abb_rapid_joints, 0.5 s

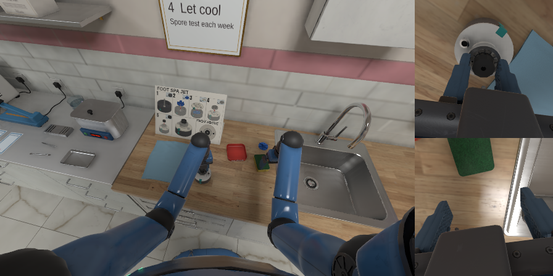R joints 16 12 102 2 -110 -16, 499 -331 114, 8 1 -100, 0 -100 -1, 94. L joints -26 21 85 0 -106 -144, 511 8 84, 0 0 -100, -18 98 0, 36. Torso joints 830. Base. Camera 106 -3 840, 62 -2 -78, -4 -100 0
T_ROB_R: MoveAbsJ [16.4,12.3,102.4,2.1,-110.1,-15.6], vmax, fine, tool0;
T_ROB_R: g_MoveTo 94.0;
T_ROB_L: MoveAbsJ [-25.6,20.6,85.1,0.3,-105.7,-144.1], vmax, fine, tool0;
T_ROB_L: g_MoveTo 35.8;
Set_torso [830.2];
Set_base [0.0,0.0,0.0];

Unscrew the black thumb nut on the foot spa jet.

T_ROB_L: MoveAbsJ [-25.6,20.3,85.6,0.2,-105.7,-154.5], vmax, fine, tool0;
T_ROB_L: g_MoveTo 0.0;
Set_base [0.1,0.0,0.0];
